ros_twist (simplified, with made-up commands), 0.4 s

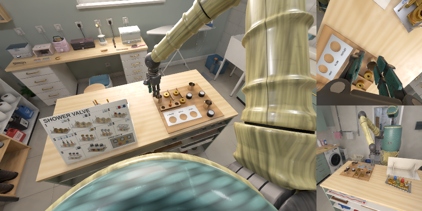R 712 -158 1040, 0 -1 -100, 94 35 0, 37. Base. Head -16 50. Camera 124 -21 1615, 61 -17 -77, -27 -96 0

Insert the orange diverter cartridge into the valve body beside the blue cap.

twist: {linear: {x: -0.059, y: -0.224, z: -0.044}, angular: {x: 0.03, y: 0.01, z: 0.00}}
gripper: {position: 0.037}
cmd_vel: {linear: {x: 0.000, y: 0.000}, angular: {z: 0.000}}
head: {pan: 0.00, tilt: 0.00}
